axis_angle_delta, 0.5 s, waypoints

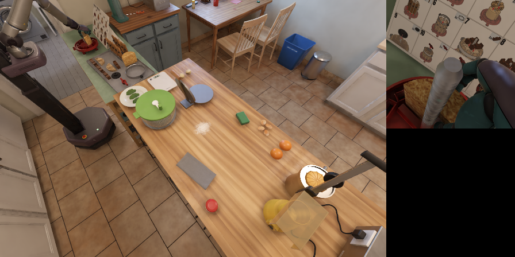R 534 291 996, -10 33 -94, 97 25 -2, 55, tips 15 12 124, 24 85 126, 6 80 125, -10 43 56, -22 42 51. Base. Camera 366 -1673 1852, 32 42 -85, 78 -62 -2

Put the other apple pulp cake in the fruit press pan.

position: 0.1 -0.1 2.5; rotation: -0.35 0.92 0.16 0.1; gripper: 6.6; thumb: 0.0 -0.6 0.0; index: 0.0 0.2 0.0; middle: 0.1 0.8 0.0; ring: 0.0 -0.1 0.7; little: 0.1 -0.3 0.8
base: 0.0 0.0 0.0
